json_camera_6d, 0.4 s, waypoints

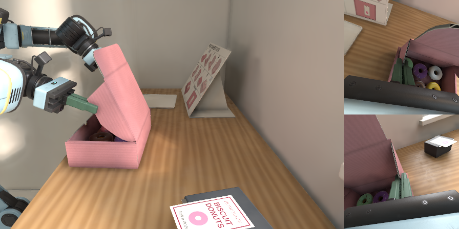R -196 -17 620, 93 36 5, -10 38 -92, 2. L -179 -120 846, 69 68 25, 4 31 -95, 2. Base. Camera 368, 0 -94 -35
{"right": {"position": [-0.196, -0.017, 0.620], "rotation": [0.346, -0.853, -0.390, -0.101, 0.380, -0.920], "gripper": 0.002}, "left": {"position": [-0.179, -0.120, 0.846], "rotation": [0.724, -0.664, -0.186, 0.042, 0.312, -0.949], "gripper": 0.002}, "base": [0.000, 0.000, 0.000]}

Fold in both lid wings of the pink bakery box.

{"right": {"position": [-0.217, 0.011, 0.628], "rotation": [0.115, -0.923, -0.368, -0.035, 0.366, -0.930], "gripper": 0.000}, "left": {"position": [-0.203, -0.094, 0.861], "rotation": [0.541, -0.788, -0.293, -0.025, 0.333, -0.943], "gripper": 0.000}, "base": [0.000, 0.000, 0.000]}
